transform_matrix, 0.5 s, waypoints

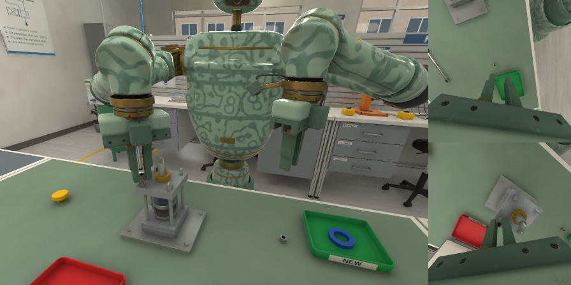R 566 -102 150, 0 -1 -100, -70 71 -1, 12. L 490 177 181, 0 0 -100, -86 51 0, 21. Base. Camera 858 111 351, -91 -21 -37, -24 97 2
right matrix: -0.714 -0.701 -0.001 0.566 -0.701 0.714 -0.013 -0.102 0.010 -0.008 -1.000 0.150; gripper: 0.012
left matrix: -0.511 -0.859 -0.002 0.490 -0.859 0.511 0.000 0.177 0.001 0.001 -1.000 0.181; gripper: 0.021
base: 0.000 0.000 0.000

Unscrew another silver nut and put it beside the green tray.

right matrix: -0.839 -0.544 0.000 0.548 -0.544 0.839 -0.007 -0.151 0.004 -0.006 -1.000 0.158; gripper: 0.000
left matrix: -0.512 -0.859 -0.002 0.518 -0.859 0.512 0.000 0.093 0.001 0.002 -1.000 0.178
